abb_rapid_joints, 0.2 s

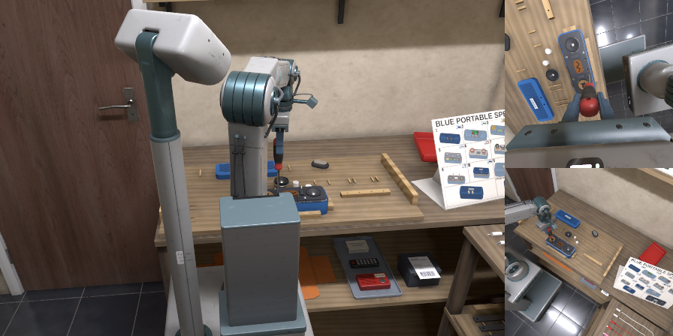R joints 8 -11 -12 115 -1 75 -99, 356 -116 268, 1 2 -100, -98 18 -1, 31. Torso joints 413. Base. Camera -734 58 820, 87 -7 -49, -10 -99 -2
MoveAbsJ [7.7,-10.7,-12.4,115.0,-1.0,75.2,-99.4], vmax, fine, tool0;
g_MoveTo 30.9;
Set_torso [412.6];
Set_base [0.0,0.0,0.0];

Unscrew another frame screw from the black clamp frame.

MoveAbsJ [11.1,-11.0,-9.3,115.5,-0.9,74.8,-70.1], vmax, fine, tool0;
g_MoveTo 0.0;
